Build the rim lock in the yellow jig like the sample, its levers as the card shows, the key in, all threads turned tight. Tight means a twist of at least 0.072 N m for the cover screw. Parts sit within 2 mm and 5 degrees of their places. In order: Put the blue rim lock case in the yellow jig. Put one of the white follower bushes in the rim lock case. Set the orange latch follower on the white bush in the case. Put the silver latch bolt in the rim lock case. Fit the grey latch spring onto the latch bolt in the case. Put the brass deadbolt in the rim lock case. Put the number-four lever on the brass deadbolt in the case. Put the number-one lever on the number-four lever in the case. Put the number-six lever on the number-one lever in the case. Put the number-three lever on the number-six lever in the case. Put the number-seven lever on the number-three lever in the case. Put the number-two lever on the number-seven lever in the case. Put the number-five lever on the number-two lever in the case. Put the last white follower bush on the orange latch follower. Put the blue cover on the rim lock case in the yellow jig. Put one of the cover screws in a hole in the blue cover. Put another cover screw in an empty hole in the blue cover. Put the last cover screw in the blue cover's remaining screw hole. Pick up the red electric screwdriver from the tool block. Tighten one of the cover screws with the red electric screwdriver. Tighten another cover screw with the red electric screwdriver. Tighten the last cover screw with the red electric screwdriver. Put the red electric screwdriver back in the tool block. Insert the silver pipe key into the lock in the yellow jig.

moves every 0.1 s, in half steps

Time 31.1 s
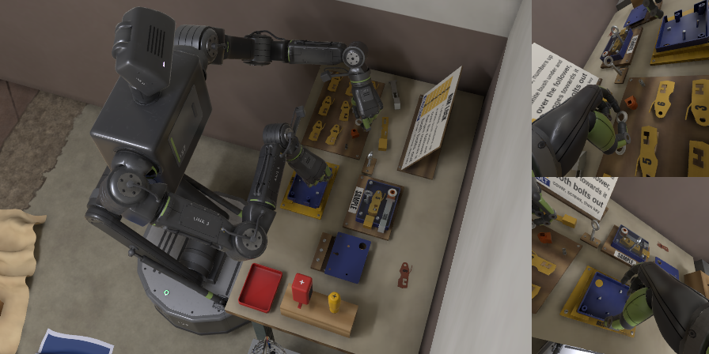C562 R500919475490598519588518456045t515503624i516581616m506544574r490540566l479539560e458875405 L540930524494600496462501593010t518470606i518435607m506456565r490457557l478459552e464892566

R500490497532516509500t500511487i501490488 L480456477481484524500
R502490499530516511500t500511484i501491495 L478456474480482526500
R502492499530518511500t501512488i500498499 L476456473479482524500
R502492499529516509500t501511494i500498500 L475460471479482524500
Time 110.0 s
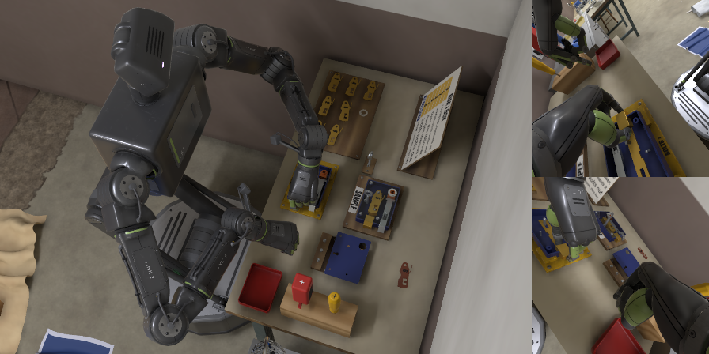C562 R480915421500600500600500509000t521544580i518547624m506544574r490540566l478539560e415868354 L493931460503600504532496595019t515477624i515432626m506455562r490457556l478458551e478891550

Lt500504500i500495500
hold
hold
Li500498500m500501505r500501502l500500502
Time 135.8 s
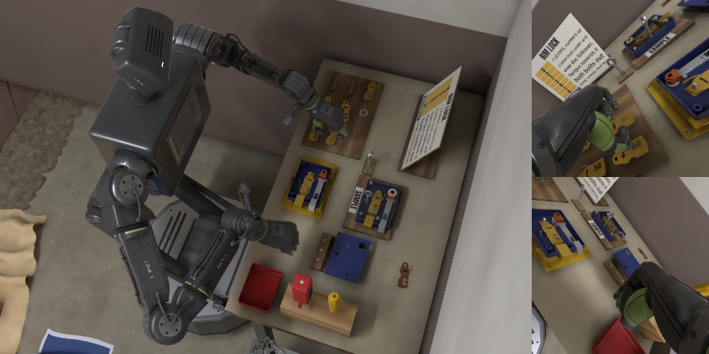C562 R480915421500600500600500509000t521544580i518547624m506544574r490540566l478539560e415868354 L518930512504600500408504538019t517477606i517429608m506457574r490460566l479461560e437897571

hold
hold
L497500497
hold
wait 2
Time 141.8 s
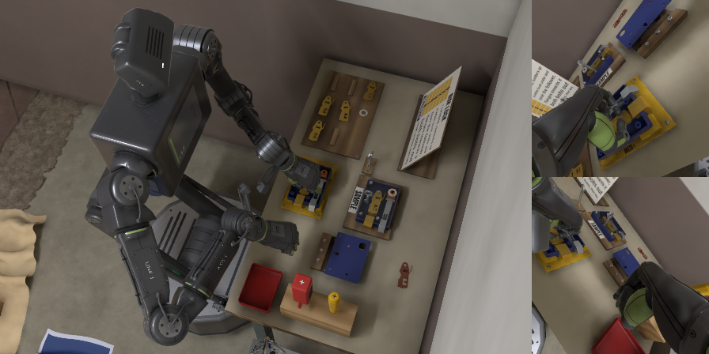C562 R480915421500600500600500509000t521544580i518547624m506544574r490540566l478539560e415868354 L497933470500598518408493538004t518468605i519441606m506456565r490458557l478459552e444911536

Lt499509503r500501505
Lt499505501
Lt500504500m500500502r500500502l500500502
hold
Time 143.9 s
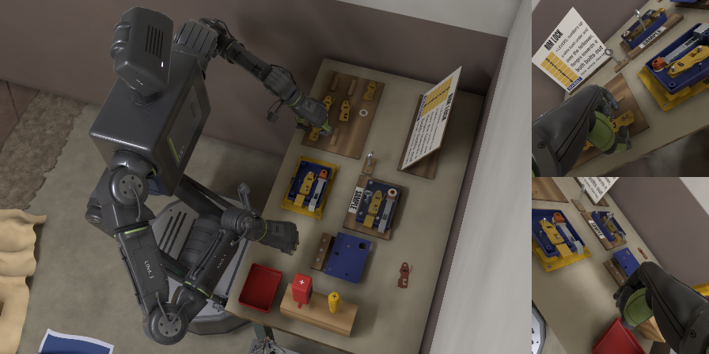C562 R480915421500600500600500509000t521544580i518547624m506544574r490540566l478539560e415868354 L505931516503600500406503535019t517477606i517430608m506456574r490459566l479461560e428890580

hold
hold
L499498498
L497498497
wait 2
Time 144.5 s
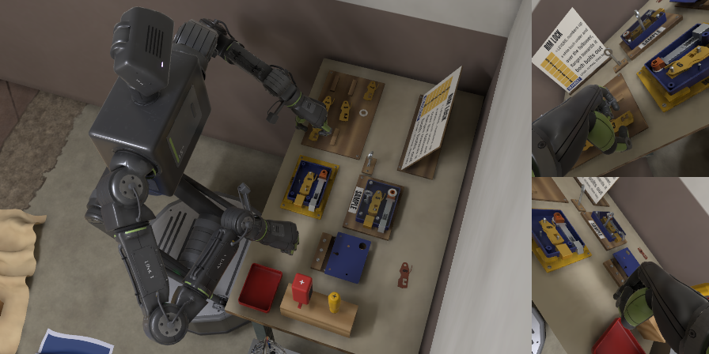C562 R480915421500600500600500509000t521544580i518547624m506544574r490540566l478539560e415868354 L505931516503600500406503535019t517477606i517430608m506456574r490459566l479461560e428891580

hold
L502510499
L506522498501500502500
L503524497
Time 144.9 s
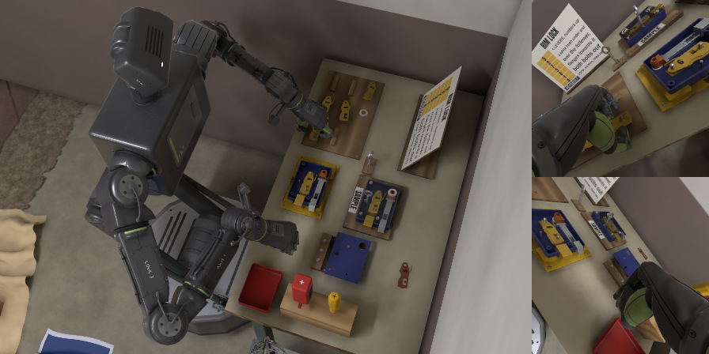C562 R480915421500600500600500509000t521544580i518547624m506544574r490540566l478539560e415868354 L506933516503600501406502535019t517477606i517430608m506456574r490459566l479461560e428891579

L499520498
L497512500
hold
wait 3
Lt500494500i500505500
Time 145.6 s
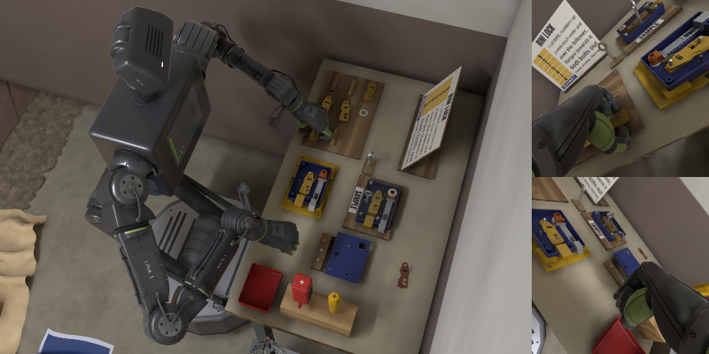C562 R480915421500600500600500509000t521544580i518547624m506544574r490540566l478539560e415868354 L506936516503600501406502535019t517477606i517430608m506456574r490459566l479461560e428892578

Lt500489500
Li500505500
Lt501499500i501505500
Lt500505499i500503499
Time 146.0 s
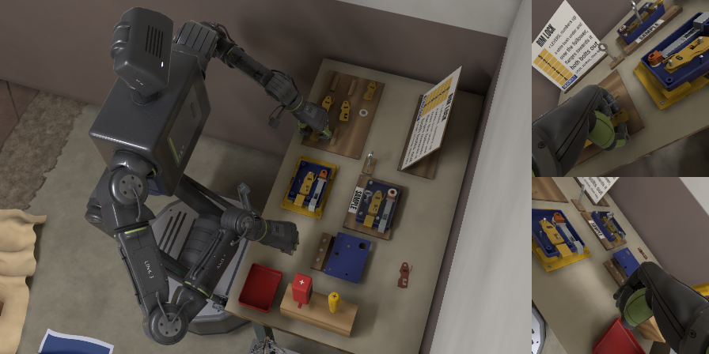C562 R480915421500600500600500509000t521544580i518547624m506544574r490540566l478539560e415868354 L506936516503600501406502535010t517470607i517434608m506456574r490459566l479461560e428892578

Lt500503499i501505498m500500498r500500498l500500499
L499498498t500500499i500502498m500500497r500500497l500500497
L499482496t501497499i501504499m500500497
L497466487t501496499m500500497r500500497
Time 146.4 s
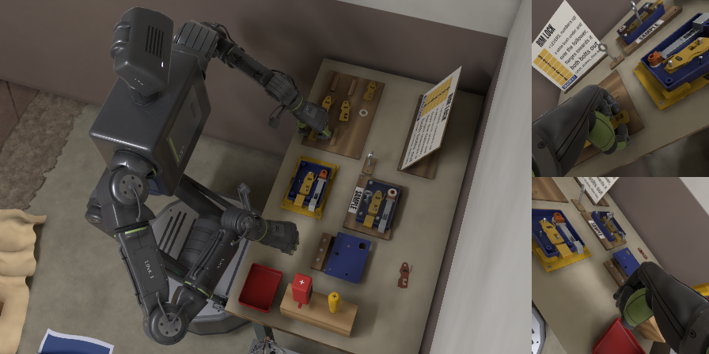C562 R480915421500600500600500509000t521544580i518547624m506544574r490540566l478539560e415868354 L505935515502600501406502535011t517473606i518437607m507456571r490459563l478461557e428892578

L493462461m500500497r500500497l501499498
L486466432m500500497l501499498
L482472412i500505498r500499498
L480478401
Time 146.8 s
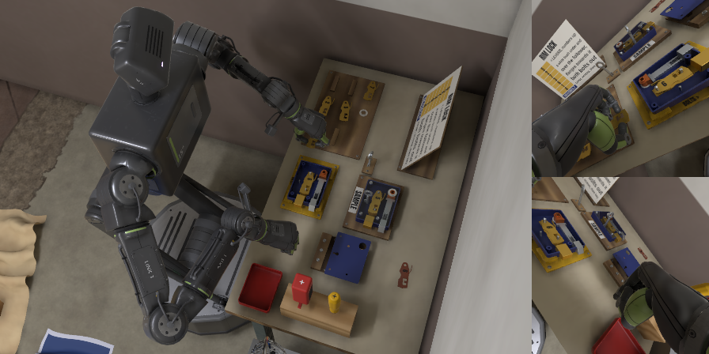C562 R480915421500600500600500509000t521544580i518547624m506544574r490540566l478539560e415868354 L503928502503600501406502534010t518472607i518436608m507456568r490459560l479460555e433899569

L480486398499502498500
L478494399
L479504409
L483508422
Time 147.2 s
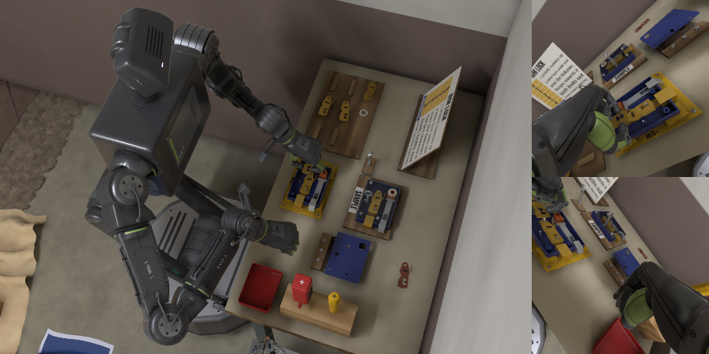C562 R480915421500600500600500509000t521544580i518547624m506544574r490540566l478539560e415868354 L500927482503600501406503535010t518472607i518436608m507456568r490459560l479460555e437909549

L486512441
L489512460
L494506481
hold
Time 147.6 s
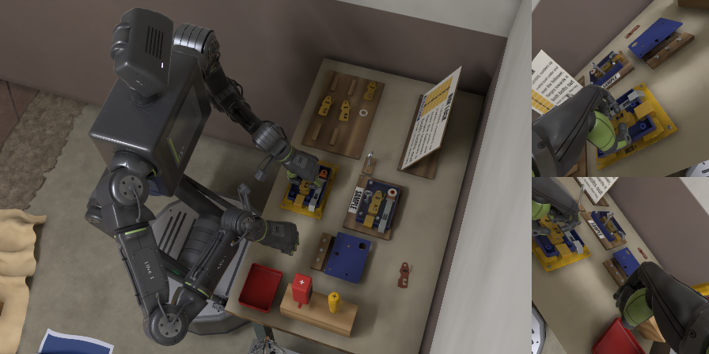C562 R480915421500600500600500509000t521544580i518547624m506544574r490540566l478539560e415868354 L497929470503600501406503535010t518472607i518436608m507456568r490459560l479460555e437911540

hold
hold
hold
L500498503
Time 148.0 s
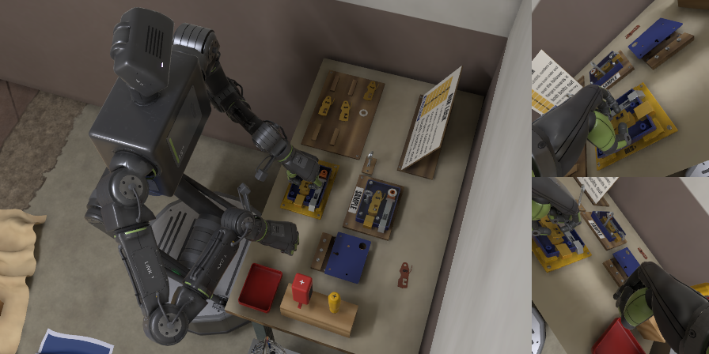C562 R480915421500600500600500509000t521544580i518547624m506544574r490540566l478539560e415868354 L497929471503600500406503535010t518472607i518436608m507456568r490459560l479460555e437911540

L498498504
L498498504t499498498i501505498l500500499
hold
hold
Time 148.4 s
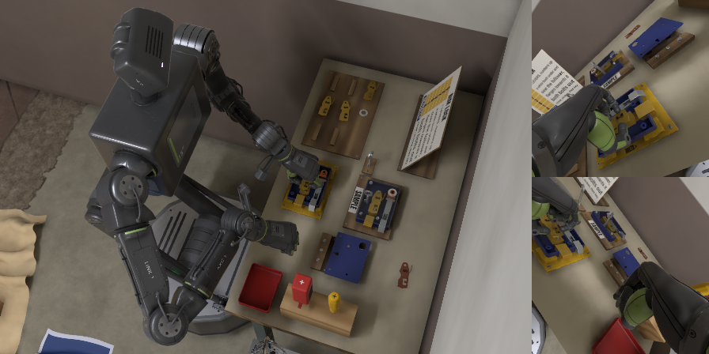C562 R480915421500600500600500509000t521544580i518547624m506544574r490540566l478539560e415868354 L497929471503600500406503535010t518472607i518436608m507456568r490459560l479460554e437911541

L500504500508502506500
L502510499515504511500
L502512499511504509500
L498512501505502506500
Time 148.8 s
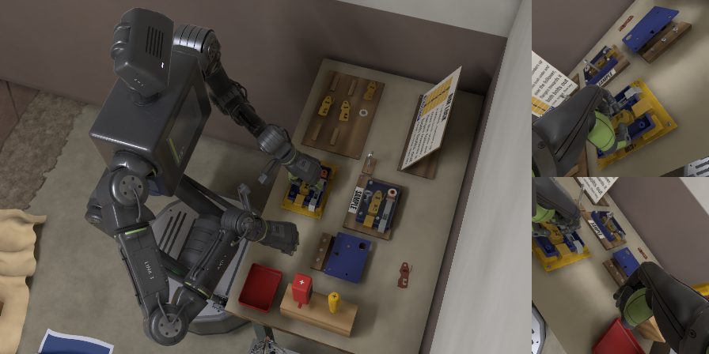C562 R480915421500600500600500509000t521544580i518547624m506544574r490540566l478539560e415868354 L497932471497600508407494537010t517472607i518436608m507456568r490459560l479460554e440911538

L498508501501500504500
L500508503501500504500
hold
hold
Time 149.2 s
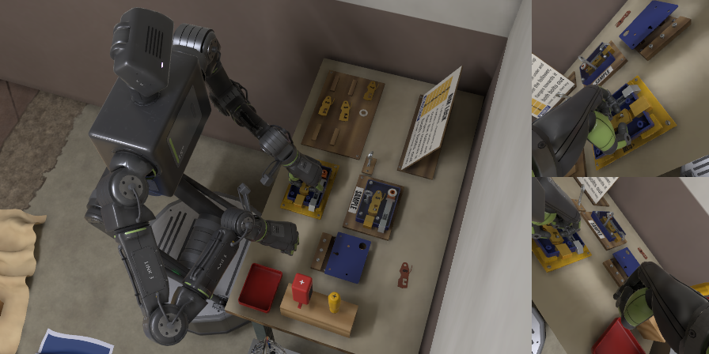C562 R480915421500600500600500509000t521544580i518547624m506544574r490540566l478539560e415868354 L497934471494599509407492537010t518472606i518436608m507456568r490459560l479460554e441911537

hold
Lt499499499i500503499
Lt499500500i500501500
Lt500502500i500498500
Lt500505501i500495500
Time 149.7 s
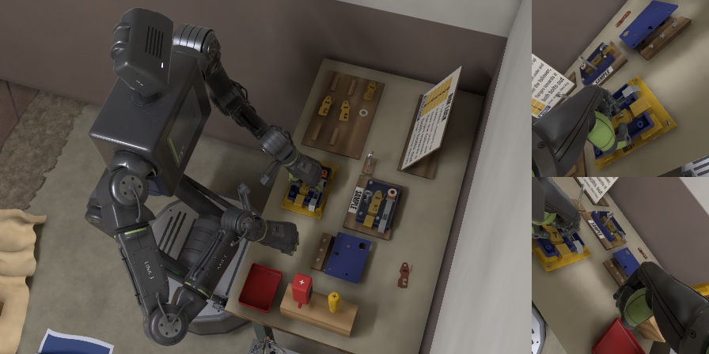C562 R480915421500600500600500509000t521544580i518547624m506544574r490540566l478539560e415868354 L497933471495599509407492537011t518472607i518436608m507456568r490459560l479460554e441911537

Lt499507500i499492499m500500502r500500502l500500501
Lt499504500i499494500m500500504r500501503l500501502
Lm500500505r500501505l500502503
Lm500500504r500501503l501502503
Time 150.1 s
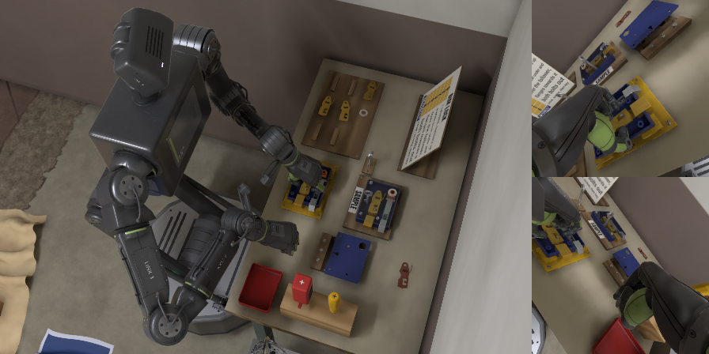C562 R480915421500600500600500509000t521544580i518547624m506544574r490540566l478539560e415868354 L498933471494599509407492537020t517478607i517429608m507456571r491460563l479461556e441911537

L500490503
L502472506i500501500m500500502r500500502l500500502
L514462522499500498500
L529464549
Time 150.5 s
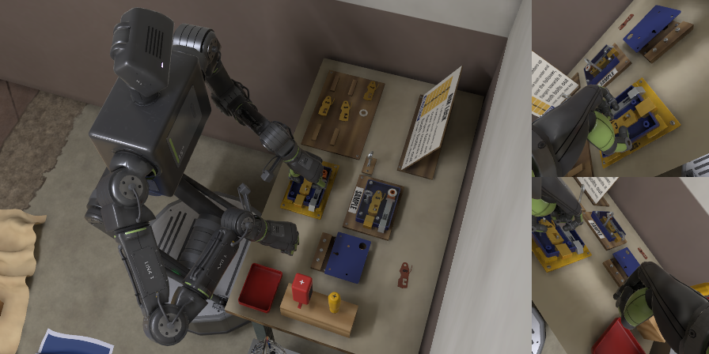C562 R480915421500600500600500509000t521544580i518547624m506544574r490540566l478539560e415868354 L499929473495600508407492537020t517478607i517429608m507456574r491460566l479462559e443910538

L543470571497498497500l500499501e524486551
L553478581
L556484589497500497500
L558488590497500497500
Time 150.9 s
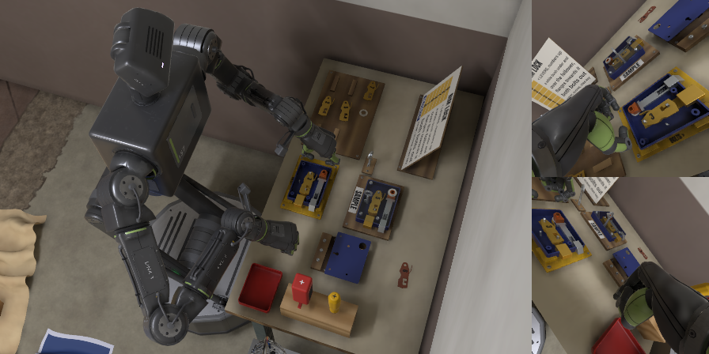C562 R480915421500600500600500509000t521544580i518547624m506544574r490540566l478539560e415868354 L510924490497600507407494536020t517478607i517429608m507456574r491460566l478461559e447907551

L556494592497498497500
L556498592497498497500
L558502590497500497500
L558504590497500497500
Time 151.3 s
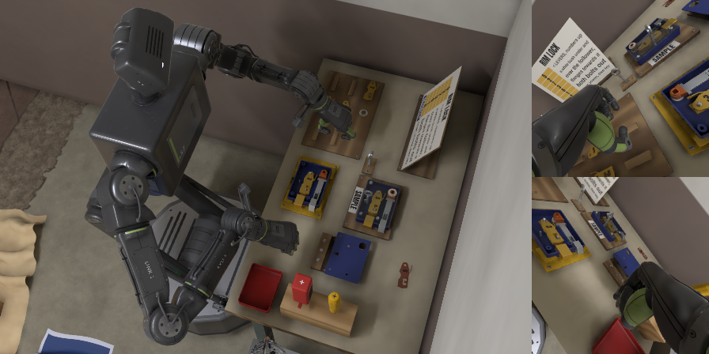C562 R480915421500600500600500509000t521544580i518547624m506544574r490540566l478539560e415868354 L523923510498600504407497536020t517478607i517429608m507456574r491460566l478461560e447900564

L556508592497498497500
L556510589497498497500
L556512589499498496500
L556516589499498496500
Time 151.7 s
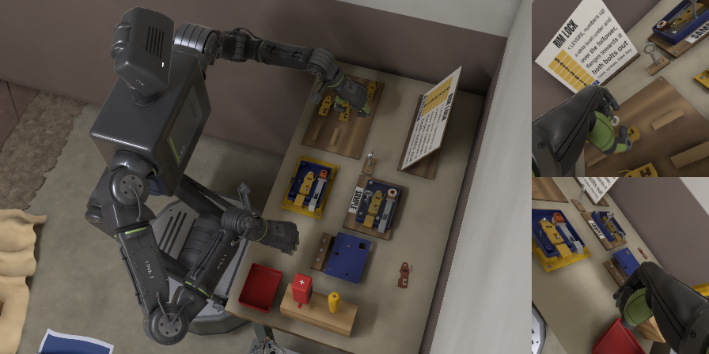C562 R480915421500600500600500509000t521544580i518547624m506544574r490540566l478539560e415868354 L536926531500600502406499535020t517478607i517429608m507456574r491460566l478461560e448894573

L552516584497498497500
L549514577497500497500
L538512562499500496500
L528510544
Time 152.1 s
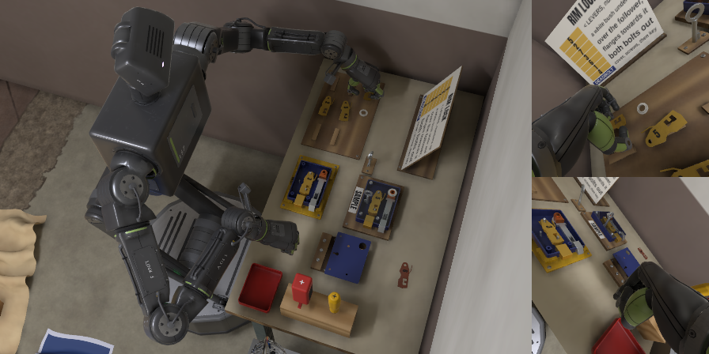C562 R480915421500600500600500509000t521544580i518547624m506544574r490540566l478539560e415868354 L546929547502600500406502535020t517478607i517429608m507456574r491460566l478461560e451890577

L517504525
L505500509
hold
hold
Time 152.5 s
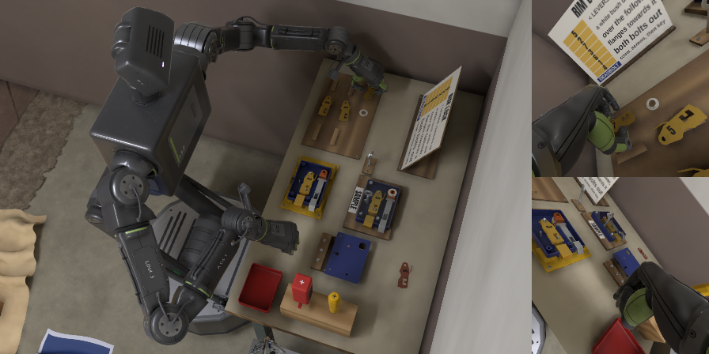C562 R480915421500600500600500509000t521544580i518547624m506544574r490540566l478539560e415868354 L549930551503600501406502535020t517478607i517429608m507456574r491460566l478461560e452889577

hold
hold
L496498495
L496496495
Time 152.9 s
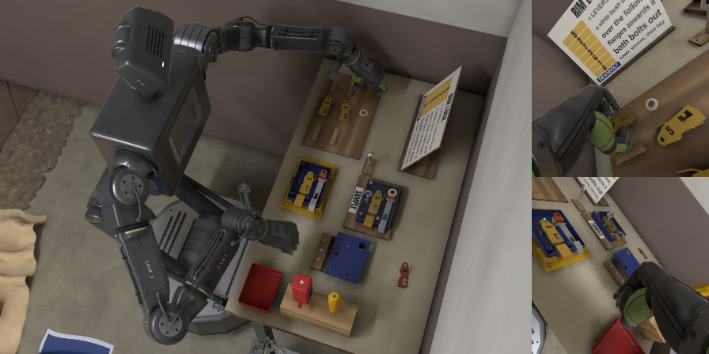C562 R480915421499600500600500509000t521544580i518547624m506544574r490540566l478539560e415868354 L549930551503600501406502535020t517478607i517429608m507456574r491460566l478461560e452889577

hold
hold
hold
L500510497
L503520497
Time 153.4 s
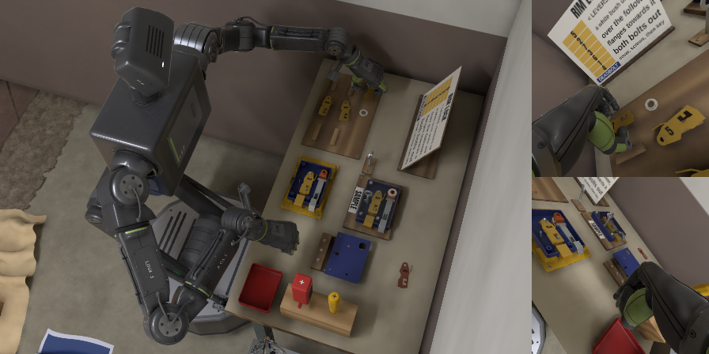C562 R480915421500600500600500509000t521544580i518547624m506544574r490540566l478539560e415868354 L549931551503600501406502535020t517478607i517429608m507456574r491460566l478461560e452889577

L503522497
L500518500
L499508498500500500500
hold
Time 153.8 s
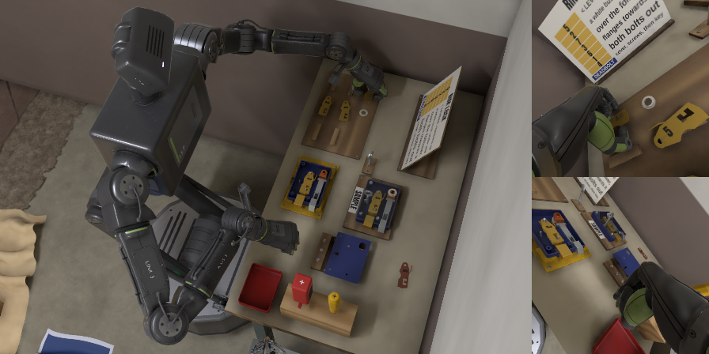C562 R480915421500600500600500509000t521544580i518547624m506544574r490540566l478539560e415868354 L549936550502600501406502535020t517478607i517429608m507456574r491460566l478461560e452890575

L497498500
L497498500
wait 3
L500496500
hold
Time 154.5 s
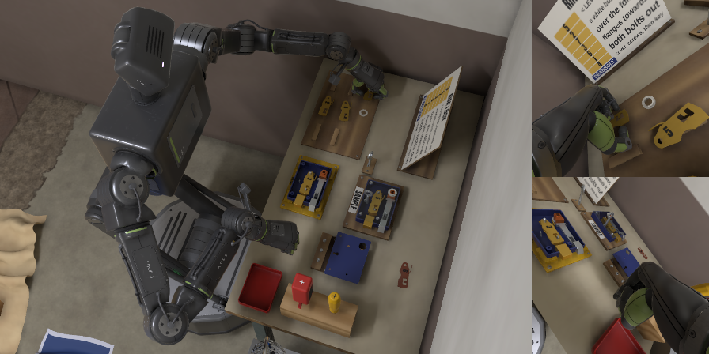C562 R480915421500600500600500509000t521544580i518547624m506544574r490540566l478539560e415868354 L549936550502600501406502535020t517478607i517429608m507456574r491460566l478461560e452890575

hold
hold
Lt501489500i501505500
hold
Li501505500
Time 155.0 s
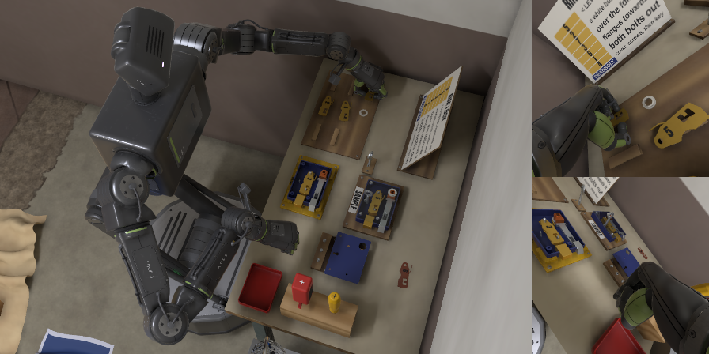C562 R480915421500600500600500509000t521544580i518547624m506544574r490540566l478539560e415868354 L550936550502600501406502535011t517470607i517433608m507456574r491460566l478461560e452890575

Lt500504499i500501499
Li500503498m500500499
Lt500502499i501505498m500500497r499500497l500500498
L495488497t500500499i501504499l501500497
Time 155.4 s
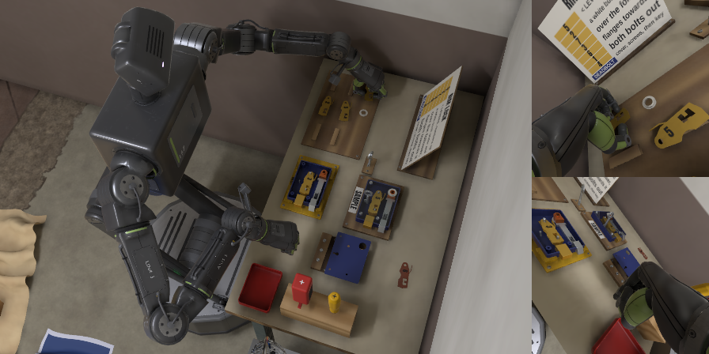C562 R480915421499600500600501509000t521544580i518547624m506544574r490540566l478539560e415868354 L550935550502600501406502535012t517473606i518436607m507456572r490460565l478461559e452890575

L491472492t500497499i500504499m500500497r500500497
L482466476t500496499i500504499m500500497r500500497l501499498
L464470449t500498499i500503499m500500497r500500497l500500498
L450474427m500500497l500500498
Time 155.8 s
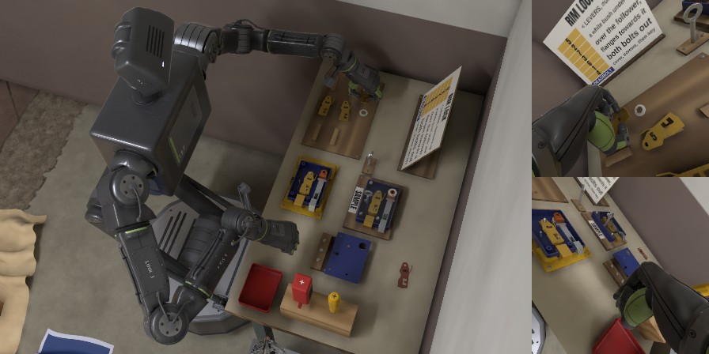C562 R480915421500600500600500509000t521544580i518547624m506544574r490540566l478539560e415868354 L544930542503600501406502535011t517472606i518436607m507456569r490460561l479460555e450891576

L443474417t500498499m500500497r500499498l500499498e476524479
L439476412i501504499
L439478412t500497498i501505498m500499498r500499498l500499498
L439482412t500496498m500499498r500499498l500499498
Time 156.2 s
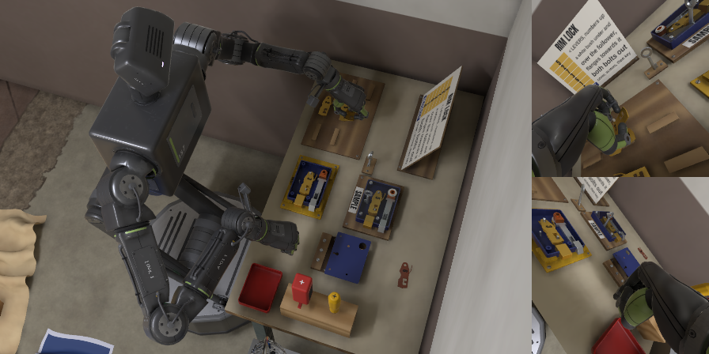C562 R480915421500600500600500509000t521544580i518547624m506544574r490540566l478539560e415868354 L532925523503600501406502535011t517471606i518436608m507456566r490459559l478459553e445896571

L439484412t500496498i501506497m500499497r500499498
L438486411t500496498i501507497r500499498l500499498
L438490411
L439492409t500495498i501508497m500500499r499499498
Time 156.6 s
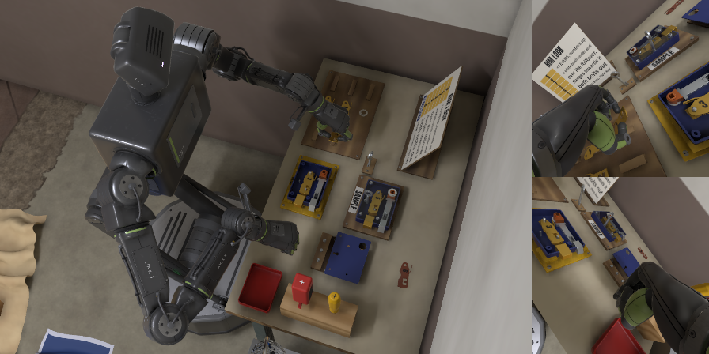C562 R480915421500600500600500509000t521544580i518547624m506544574r490540566l478539560e415868354 L518923503503600501406502534010t518471606i518436608m507455563r490458557l478458551e443902562

L439496409
L439502412
L439506412499502498500
L443512417
